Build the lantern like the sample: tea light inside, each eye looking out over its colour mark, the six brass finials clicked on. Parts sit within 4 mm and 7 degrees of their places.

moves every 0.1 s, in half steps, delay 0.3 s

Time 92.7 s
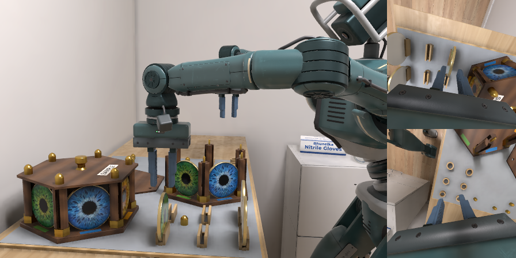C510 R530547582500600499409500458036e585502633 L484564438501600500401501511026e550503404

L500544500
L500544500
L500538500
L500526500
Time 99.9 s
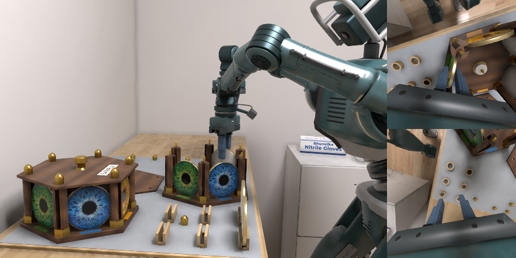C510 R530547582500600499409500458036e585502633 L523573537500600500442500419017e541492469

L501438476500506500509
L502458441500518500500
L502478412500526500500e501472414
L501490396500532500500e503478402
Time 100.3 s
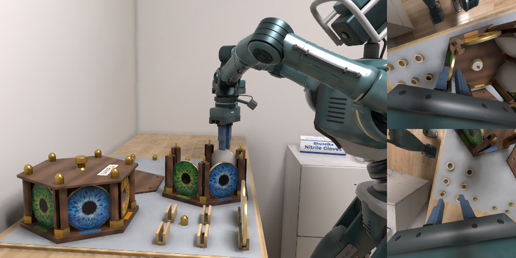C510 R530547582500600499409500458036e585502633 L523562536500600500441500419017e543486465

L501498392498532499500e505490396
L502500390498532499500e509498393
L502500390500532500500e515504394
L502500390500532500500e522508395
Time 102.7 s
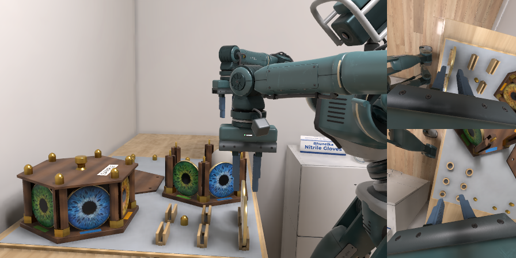C510 R530547582500600499409500458036e585502633 L526565434501600500401501510026e579504381

L502542501
L500532500
L500518500
hold
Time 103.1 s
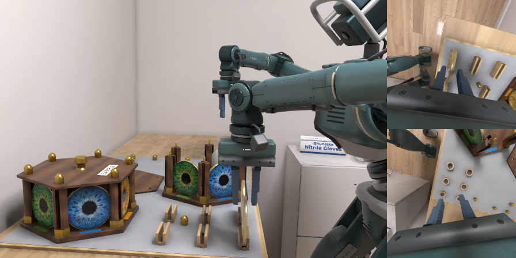C510 R530547582500600499409500458036e585502633 L526574434501600500401501510026e577507381

hold
L500498500500500500474
hold
L500500500
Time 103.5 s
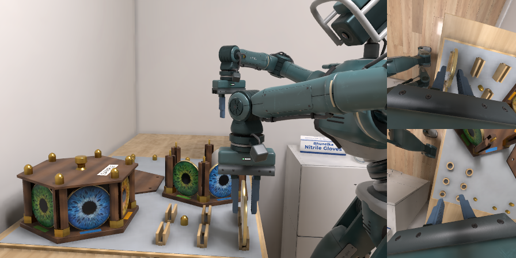C510 R530547582500600499409500458036e585502633 L526576434501600500400501510026e577508381

hold
hold
hold
hold
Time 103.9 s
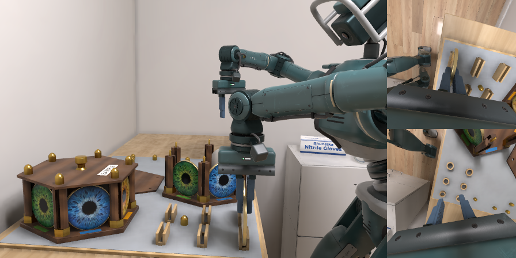C510 R530547582500600499409500458036e585502633 L526576434501600500401501510007e577508381

hold
L500482500
L500460500
L500430500
L500408500
L497396505e504466506
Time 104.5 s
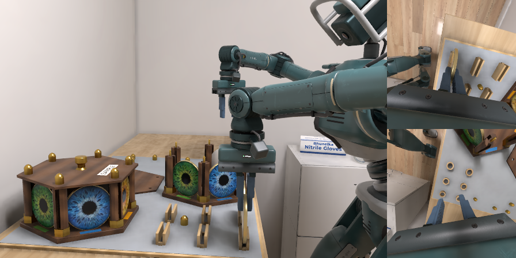C510 R530547582500600499409500458036e585502633 L526572434501600500401501510007e577507381

L492400512500496500500e496458513
L488418525500480500500
L481440540500460500500
L474464554500438500500
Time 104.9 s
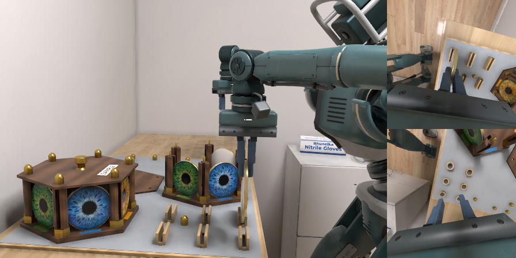C510 R530547582500600499409500458036e585502633 L526554435500600500400500510006e579503381

L467480564500422500500
L465490574500416500500e450454558
L463494578500416500500e451454565
L462496579499416502500e454460569
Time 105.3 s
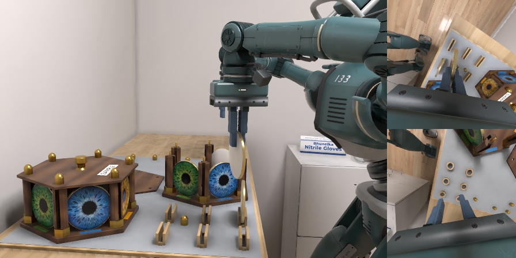C510 R530547582500600499409500458036e585502633 L520542446501600500405501468006e570492390

L462498579501414503500e455468571
L462496579502414501500e459470576
L461496581500414500500
L461496581500414500500
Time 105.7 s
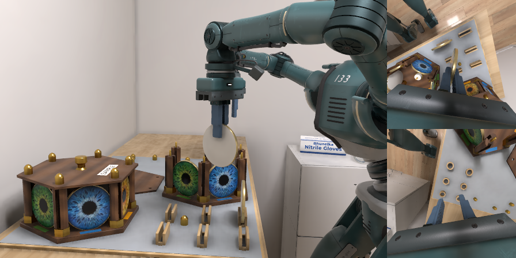C510 R530547582500600499409500458036e585502633 L512541463501600500442500419006e559484405

L462496579499414502500
L463496578499414502500
L462496579500414500500
L462496579502416501500
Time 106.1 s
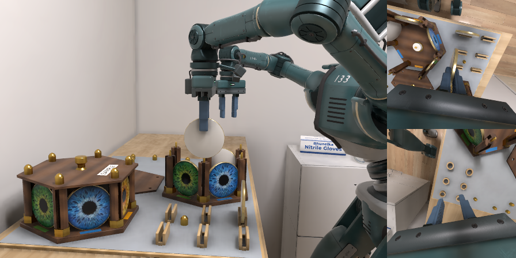C510 R530547582500600499409500458036e585502633 L504540480501600500502500400006e551479423

L461496581501416503500e485498597
L462496579499414502500e487504600
L462496579500414500500e489516601
L463500578500414500500e487532596
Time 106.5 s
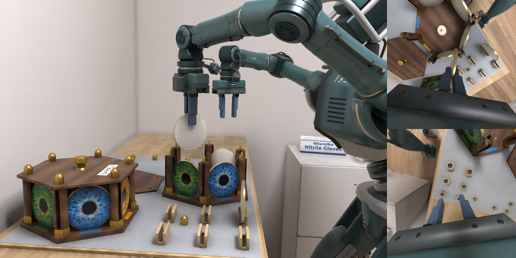C510 R530547582500600499409500458036e585502633 L496539495501600501554500416006e547478437

L466506570499420502500e485548586
L472524558499436502500e486554566
L478540541502458501500e485552544
L487548523502478501500e486540520
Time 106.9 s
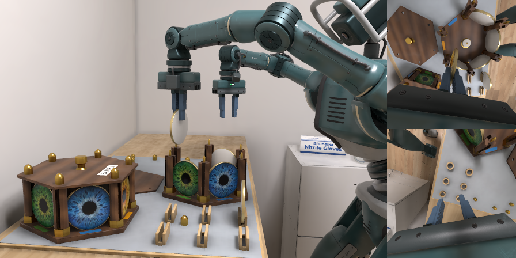C510 R530547582500600499409500458036e585502633 L488539513501600500595499470006e543485464

L496542509
L499526502
hold
hold
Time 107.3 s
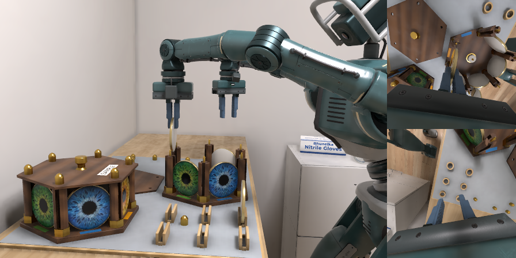C510 R530547582500600499409500458036e585502633 L485548519501600501599500490006e541493469

hold
L501504498
L501512498
L501518498498500499500
L500524500
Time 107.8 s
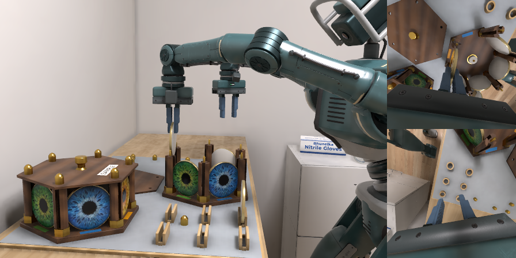C510 R530547582500600499409500458036e585502633 L485550519500600501599500490006e540494469

L502532501
L502538501
L500546500
L500552500
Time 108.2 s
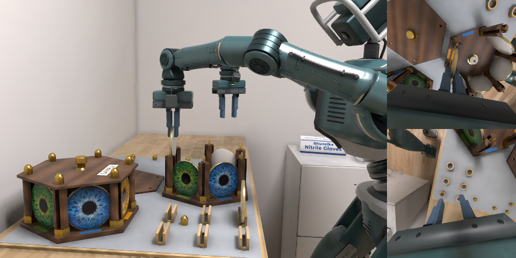C510 R530547582500600499409500458036e585502633 L485554519501600500599499490006e540496469

L500552500e489530490
L500552500
L500540500
L500526500
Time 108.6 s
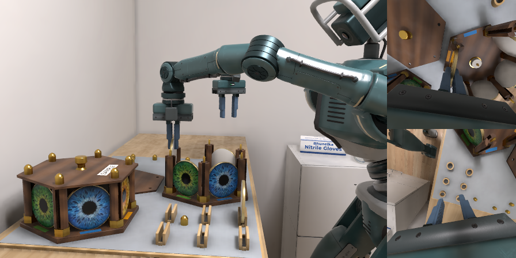C510 R530547582500600499409500458036e585502633 L485565519501600500599499490006e538501468

L500512500
hold
hold
hold
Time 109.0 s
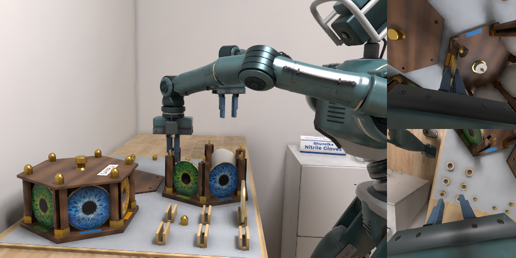C510 R530547582500600499409500458036e585502633 L485572519501600500599499490006e537504467

L500500500500500500511
hold
hold
hold
